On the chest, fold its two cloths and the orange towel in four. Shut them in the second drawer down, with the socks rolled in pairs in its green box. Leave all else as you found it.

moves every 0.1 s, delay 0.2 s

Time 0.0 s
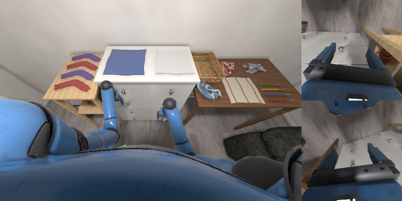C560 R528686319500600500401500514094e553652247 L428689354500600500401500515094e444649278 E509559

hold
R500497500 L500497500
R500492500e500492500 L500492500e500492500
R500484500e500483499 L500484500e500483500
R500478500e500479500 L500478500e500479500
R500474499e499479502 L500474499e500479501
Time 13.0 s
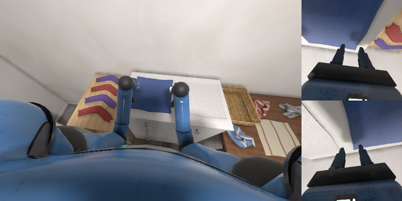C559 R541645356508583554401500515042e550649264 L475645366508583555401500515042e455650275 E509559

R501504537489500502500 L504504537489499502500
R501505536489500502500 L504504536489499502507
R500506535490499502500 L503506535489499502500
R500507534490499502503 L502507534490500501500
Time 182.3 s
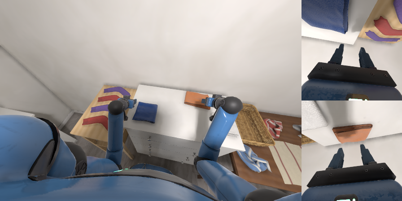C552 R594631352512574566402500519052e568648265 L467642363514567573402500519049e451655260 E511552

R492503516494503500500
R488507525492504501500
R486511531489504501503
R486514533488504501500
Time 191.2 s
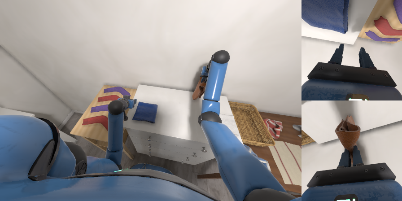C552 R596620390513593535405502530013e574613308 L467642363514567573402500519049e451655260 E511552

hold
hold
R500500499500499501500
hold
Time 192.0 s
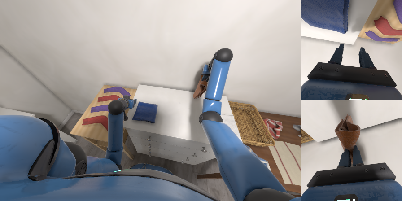C552 R596618391512592537404500529013e574612308 L467642363514567573402500519049e451655260 E511552

R500495500e500496500 L500495500e500496500
R500488500e500489500 L500488500e500489500
R500484500e500484500 L500484499e500484499
R499486499e500486500 L500486499e500485498
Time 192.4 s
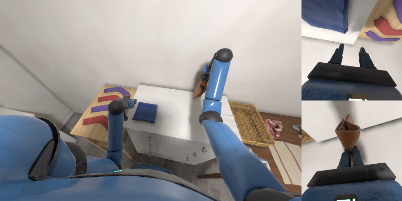C552 R596617391512592537404500530013e574612308 L467642363514567573402500519049e451655260 E511552

R499492499 L500493499e500492499
hold
hold
hold
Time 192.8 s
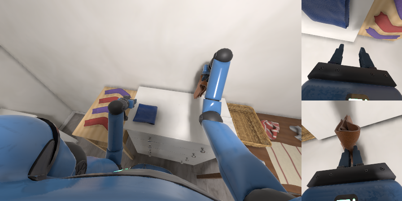C552 R596618391512592537404500530013e574612308 L467642363514567573402500519049e451655260 E511552

hold
hold
hold
B497498500
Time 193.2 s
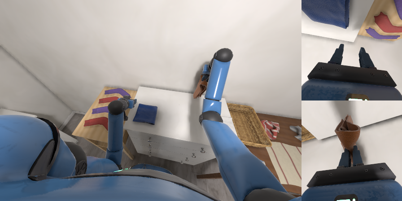C552 R596618391512592537404500529013e574612308 L467642363514567573402500519049e451655260 E511552

B490494500
L500499499 B481488500
B472482500
B465477500
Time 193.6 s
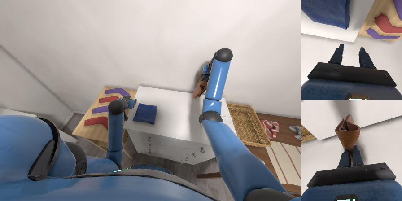C552 R596618390512592536404501530013e575612306 L467642363514567573402500519049e452655258 E511552

B459474499
B456472499
B454471500
B454471500
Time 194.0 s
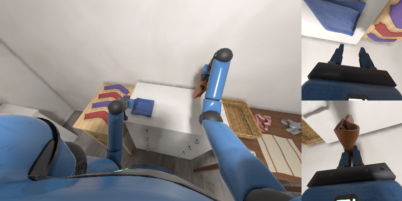C552 R596617391512592537404500530013e574612308 L467642363514567573402500519049e451655260 E511552

B456473500
B460475500
B466478500
B472482500
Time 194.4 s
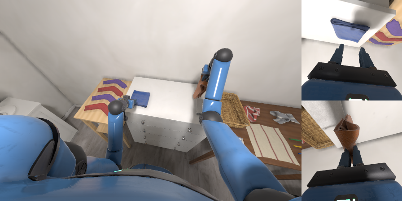C552 R596617391512592537404500529013e574612308 L467642363514567573402500519049e451655260 E511552

B480487500
B489493499
hold
hold
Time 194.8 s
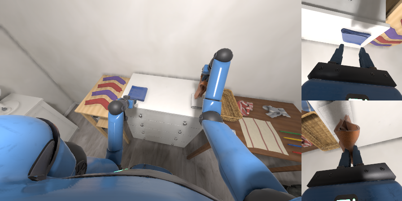C552 R596617391511592537404500529013e574612309 L466641364514566573402500519049e451655261 E511552

hold
hold
hold
hold
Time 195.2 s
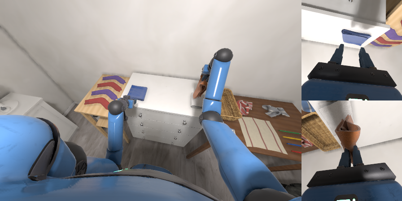C552 R596618391512592537404500529013e575612307 L467642363514567573402500519049e452655259 E511552

hold
hold
hold
hold
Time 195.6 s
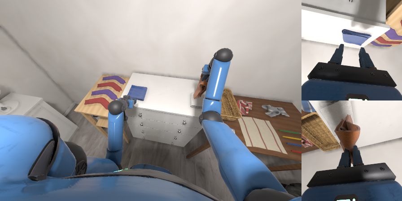C552 R596617391512592537404500529013e574612308 L467642363514567573402500519049e451655261 E511552

hold
hold
hold
hold
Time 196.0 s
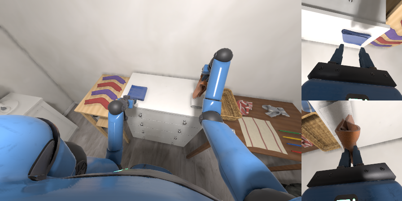C552 R596618391512592537404500529013e574612308 L467642363514567573402500519049e451655260 E511552

hold
hold
hold
hold
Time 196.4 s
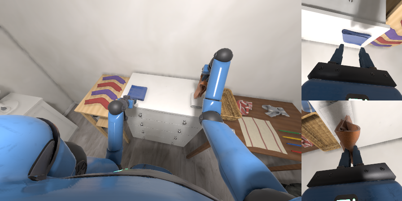C552 R596617391512592537404500529013e574612308 L467642363514567573402500519049e451655260 E511552

hold
hold
hold
hold
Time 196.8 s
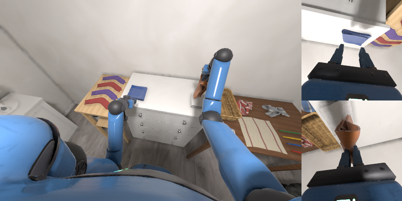C552 R596617391512592537404500529013e574612308 L467642363514567573402500519049e451655260 E511552

hold
hold
hold
hold
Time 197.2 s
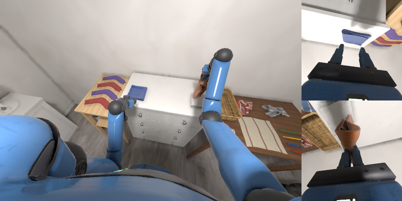C552 R596617391512592537404500529013e574612308 L467642363514567573402500519049e451655260 E511552

hold
hold
hold
hold
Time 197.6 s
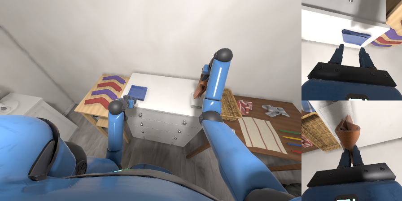C552 R596617391512592537404500529013e574612308 L467642363514567573402500519049e451655260 E511552

hold
hold
hold
hold
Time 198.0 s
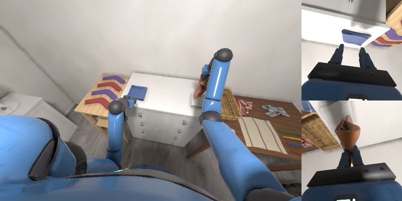C552 R596617391512592537404500529013e574612308 L467642363514567573402500519049e451655260 E511552

hold
hold
hold
hold
L500501499500500500503
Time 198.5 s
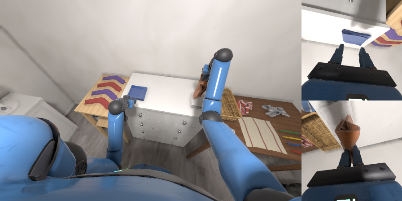C552 R596617391512592537404500529013e574612308 L467642363514567573402500519049e451655260 E511552

L501510498
L502521496499500500504
L502532493498500501500
L503542491497500501500
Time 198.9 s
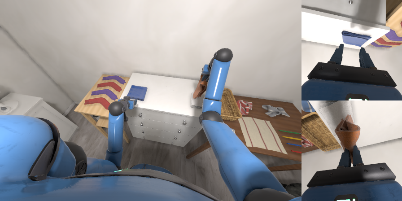C552 R596618391512592537404500529013e574612308 L467645363514567573402500519053e451655258 E511552

L503547491497500500500
L503547493497500500500
L504546495497500501500
L504546496497500501503
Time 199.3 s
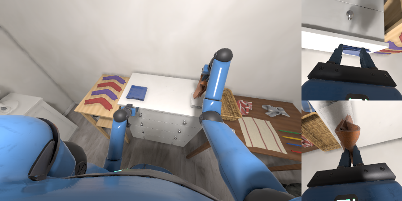C552 R596617391512592537404500529013e574612308 L468664359514570570402500519053e450655247 E511552

L504547496
L505546496498500500500
L505546496498500500500
L504546497498500500500
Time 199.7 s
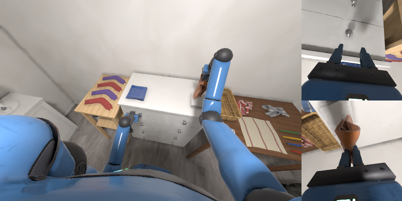C552 R596617391512592537404500529013e574612308 L470685358513573567402500519053e448654241 E511552

L504546497498500500500
L504546498498500501500
L503546498498500501500
L503546498498500500500
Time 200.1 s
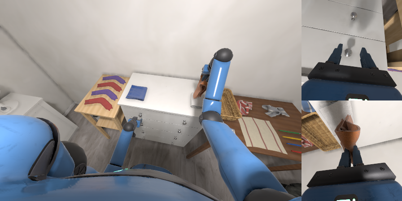C552 R596617391512592537404500529013e574612308 L472706357513575565402500519056e448654241 E511552

L503546500
L502545503
L503545507
L504544508
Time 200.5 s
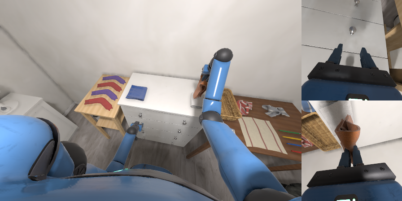C552 R596617391512592537404500529013e574612308 L474727357512577563402500519056e449654246 E511552

L504534507
L502524506
L501512503
hold
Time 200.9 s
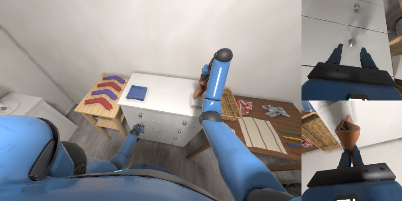C552 R596618391512592537404500529013e574612308 L475746360512577563402500519056e452655260 E511552

hold
L500500499
hold
hold
